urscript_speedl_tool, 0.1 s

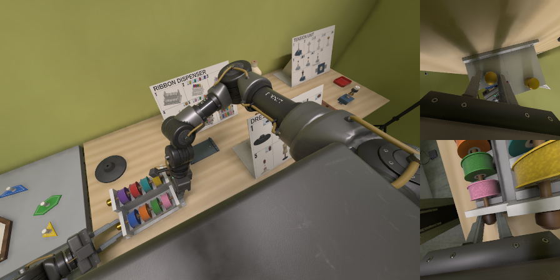R -124 610 160, -13 93 -35, -47 25 84, 26. L -329 613 39, 64 43 64, -45 -47 76, 34. Base. Camera 668, 0 83 56, 100 0 0

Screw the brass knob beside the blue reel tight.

speedl(in_tool([0.000, 0.000, 0.000, 0.00, 0.00, 0.00]), a=5) # right
rq_move(226) # right
speedl(in_tool([0.001, 0.003, 0.003, 1.08, 0.01, -1.89]), a=5) # left
rq_move(176) # left
set_base([0.000, 0.000, 0.00])
